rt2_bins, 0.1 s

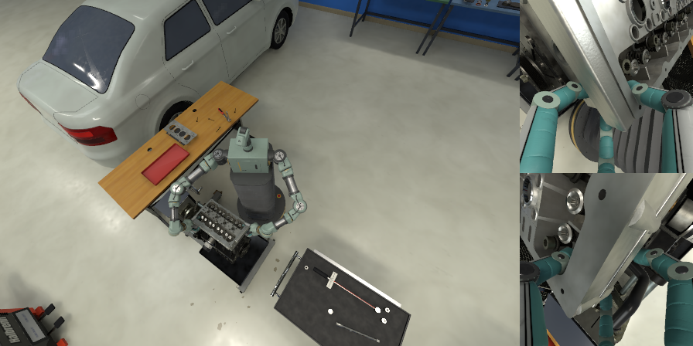R 439 -433 887, -46 26 -85, 70 -49 -53, 76, tips 0 -49 147, 39 22 147, -39 22 147. L 463 -32 872, -22 -72 -66, -40 -55 73, 44, tips 0 33 147, 22 -13 146, -27 -16 147. Base. Camera 899 238 2515, -49 -11 -87, -6 99 -9

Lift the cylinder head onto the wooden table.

0 128 128 128 128 128 128 134 128 129 128 126 128 128 130 128 128 128 128 128 128 128 128 181 128 128 128 127 128 128 128 128 128 128 128 128
